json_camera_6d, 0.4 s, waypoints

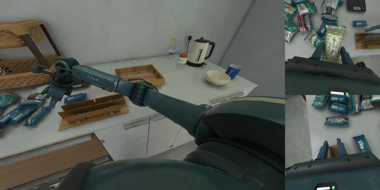R -413 36 441, -61 70 37, -29 -64 71, 29. L -594 67 262, -6 21 98, 100 -6 7, 52. Base. Head -30 42. Camera 1347, 0 -74 -67
{"right": {"position": [-0.413, 0.036, 0.441], "rotation": [-0.733, -0.332, -0.593, -0.291, -0.636, 0.715], "gripper": 0.029}, "left": {"position": [-0.594, 0.067, 0.262], "rotation": [-0.075, -0.977, 0.201, 0.996, -0.062, 0.071], "gripper": 0.052}, "base": [0.000, 0.000, 0.000], "head": [-0.524, 0.733]}

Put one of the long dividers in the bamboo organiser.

{"right": {"position": [-0.413, 0.036, 0.441], "rotation": [-0.733, -0.332, -0.593, -0.291, -0.636, 0.715], "gripper": 0.029}, "left": {"position": [-0.594, 0.068, 0.262], "rotation": [-0.067, -0.977, 0.201, 0.997, -0.055, 0.063], "gripper": 0.051}, "base": [-0.002, -0.058, 0.023], "head": [-0.524, 0.733]}
